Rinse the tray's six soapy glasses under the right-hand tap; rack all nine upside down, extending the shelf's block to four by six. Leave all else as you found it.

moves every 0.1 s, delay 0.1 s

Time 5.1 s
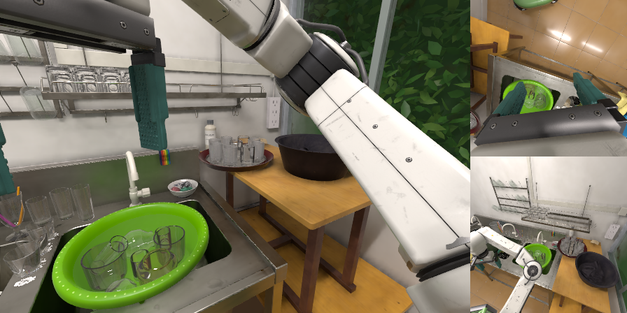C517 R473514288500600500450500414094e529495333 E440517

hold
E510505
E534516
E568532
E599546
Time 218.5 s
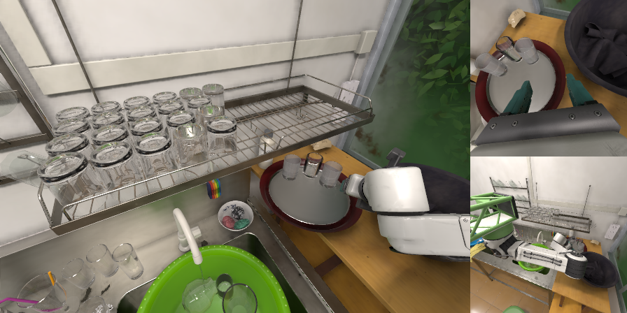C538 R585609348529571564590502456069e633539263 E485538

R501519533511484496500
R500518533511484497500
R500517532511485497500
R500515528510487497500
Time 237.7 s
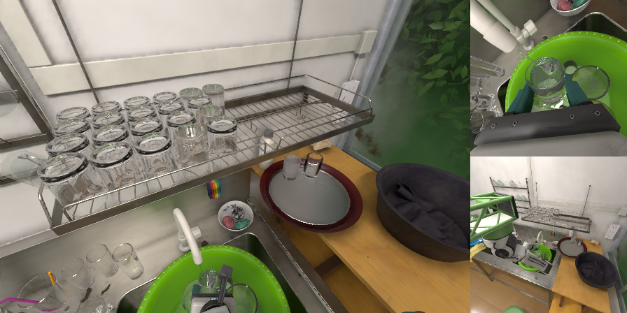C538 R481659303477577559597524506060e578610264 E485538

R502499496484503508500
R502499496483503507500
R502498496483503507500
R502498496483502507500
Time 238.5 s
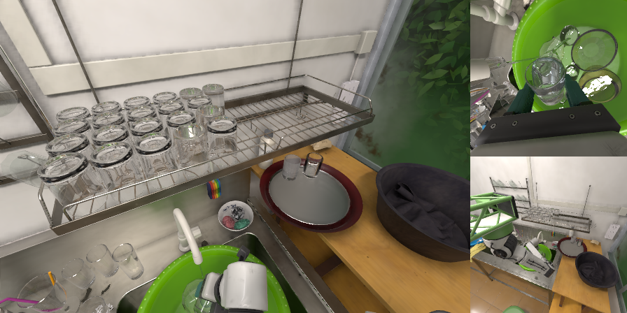C538 R482659300461590519589542482060e586608262 E485538

R502497496483503507500
R502497496483503507500e504499498
R502497496483502507500
R502496496483502508500
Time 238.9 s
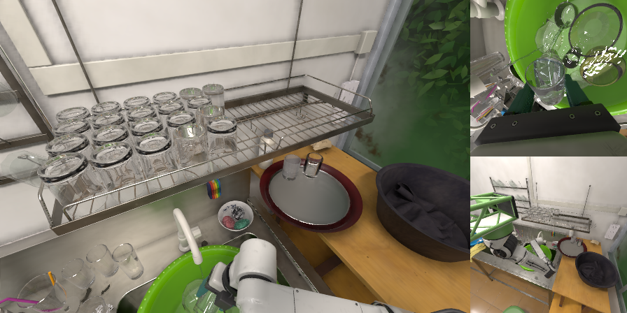C538 R483658298453588499584544468060e588607262 E485538

R502496496483503508500
R502496496483503507500
R502496496483502507500
R502495497483502507500
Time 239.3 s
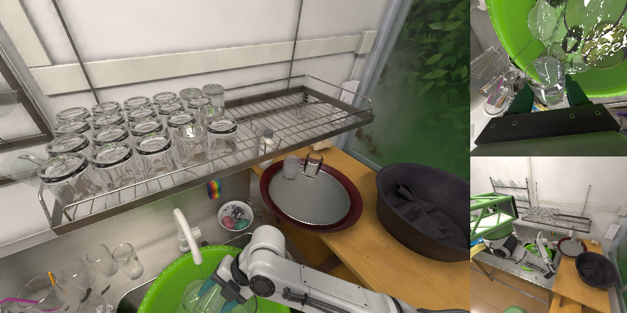C538 R484657296443580480577543454060e590606262 E485538

R502495497483503507500
R502495497483503507500
R502496497483503507500
R502496497484502507500
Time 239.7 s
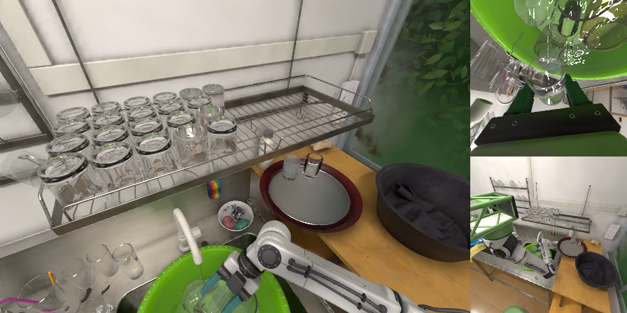C538 R485655295434566464571538440060e589607262 E485538

R501495498486502507500
R501496499489502505500
R501497499494501503500
hold
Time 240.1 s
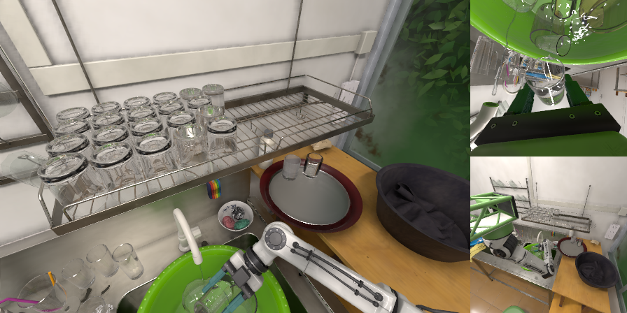C538 R485653294427551454565531431060e587609261 E485538

hold
hold
R500500500
R504494502500501498500
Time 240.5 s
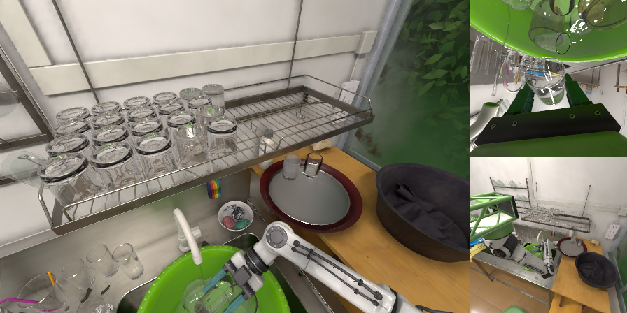C538 R485653294427550453565530430060e587609260 E485538

R512482505501502496500
R520469508502503494500
R526460510503505492500e529481504
R529455511503505491500
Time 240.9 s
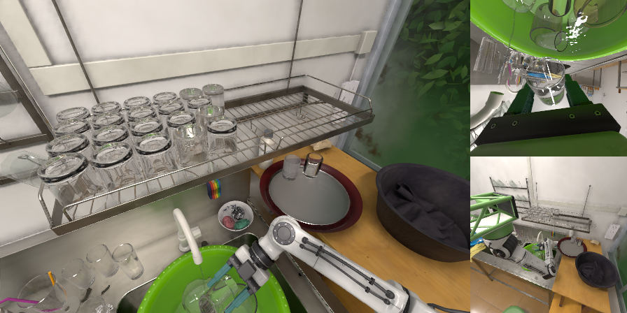C538 R490647296428554456565528429060e592606261 E485538

R530453511503505490500
R529453511503505491500
R529453512503505491500
R529453512503505492500
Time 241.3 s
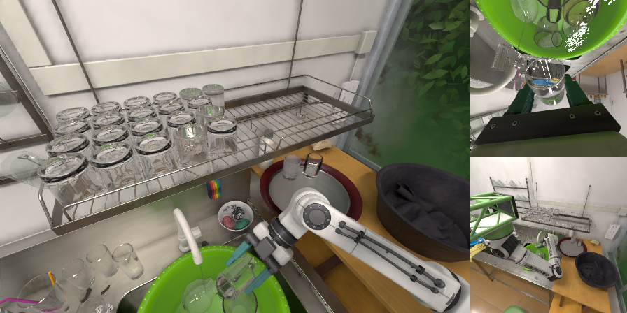C538 R502627301434566465562523425060e604596263 E485538

R528453513502505493500e522467511
R528453513502505493500
R527452513502504493500
R527452513502504494500
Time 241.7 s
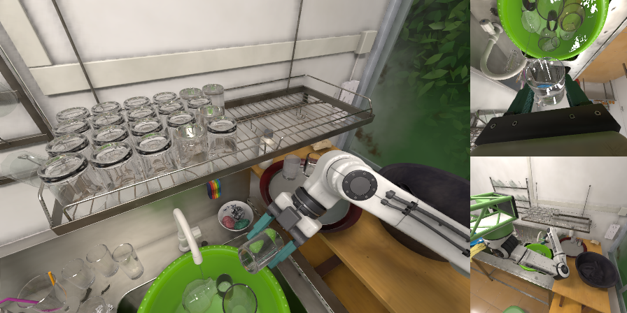C538 R514607306440575473559519421060e613582268 E485538

R526452513502504495500e516463508
R526451513502505495500e515461507
R526451513501504496500e513461506
R525451514501504496500e511462505
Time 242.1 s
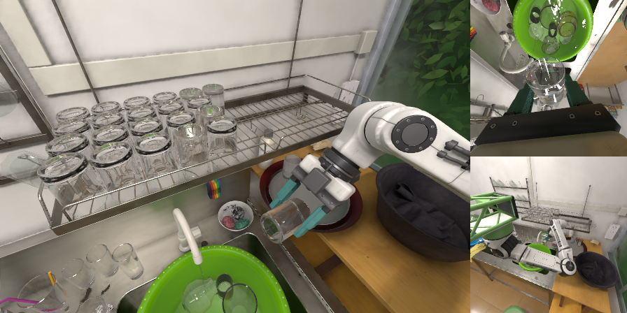C538 R526587312445581479555516418060e620567271 E485538

R525451514501504497500e508462505
R524451514501504497500e507463504
R524451516501504497500e505462504
R522453522501504497500e501463506
